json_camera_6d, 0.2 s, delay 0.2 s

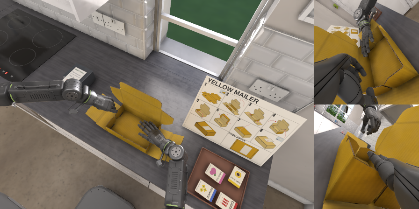R -49 170 861, -46 21 86, -50 -86 -6, 25, tips 47 87 63, 23 121 81, 4 129 86, -15 121 82, -33 104 71. L -223 31 819, 9 32 94, -96 -21 16, 15, tips 14 -20 91, 14 -59 92, 5 -36 62, -8 -34 54, -18 -33 49. Base. Camera 844, 5 -49 -87
{"right": {"position": [-0.049, 0.170, 0.861], "rotation": [-0.730, 0.457, -0.508, -0.501, -0.864, -0.057], "gripper": 0.025, "thumb": [0.047, 0.087, 0.063], "index": [0.023, 0.121, 0.081], "middle": [0.004, 0.129, 0.086], "ring": [-0.015, 0.121, 0.082], "little": [-0.033, 0.104, 0.071]}, "left": {"position": [-0.223, 0.031, 0.819], "rotation": [-0.250, 0.925, -0.287, -0.964, -0.210, 0.163], "gripper": 0.015, "thumb": [0.014, -0.020, 0.091], "index": [0.014, -0.059, 0.092], "middle": [0.005, -0.036, 0.062], "ring": [-0.008, -0.034, 0.054], "little": [-0.018, -0.033, 0.049]}, "base": [0.000, 0.000, 0.000]}

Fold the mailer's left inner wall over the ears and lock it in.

{"right": {"position": [-0.051, 0.174, 0.866], "rotation": [-0.729, 0.451, -0.516, -0.494, -0.868, -0.061], "gripper": 0.025, "thumb": [0.046, 0.088, 0.063], "index": [0.023, 0.121, 0.081], "middle": [0.004, 0.129, 0.086], "ring": [-0.015, 0.121, 0.082], "little": [-0.034, 0.102, 0.072]}, "left": {"position": [-0.240, 0.027, 0.795], "rotation": [-0.117, 0.859, -0.499, -0.992, -0.082, 0.091], "gripper": 0.015, "thumb": [0.014, -0.019, 0.091], "index": [0.014, -0.059, 0.092], "middle": [0.005, -0.037, 0.062], "ring": [-0.008, -0.034, 0.055], "little": [-0.017, -0.033, 0.050]}, "base": [0.000, 0.000, 0.000]}
